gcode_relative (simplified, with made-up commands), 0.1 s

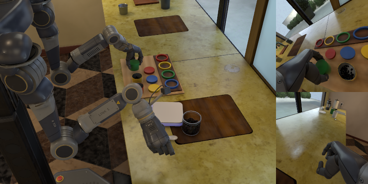R 501 -297 98, 41 5 -91, 9 -100 -1, 12, tips 17 28 106, 18 66 108, 6 43 75, -10 40 66, -21 39 59. L 454 296 64, 0 -1 -100, -83 -56 0, 45, tips 15 -15 124, 24 -74 126, 6 -76 125, -10 -43 56, -22 -41 50. Base. Camera 332 -929 887, 8 77 -63, 99 -14 -5

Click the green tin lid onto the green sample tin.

T2 G91 G1 X-0.1 Y-0.3 Z-6.1 A0.0 B0.0 C0.0 S29.9
T2 M100 (thumb) 0.0 -1.6 -1.2
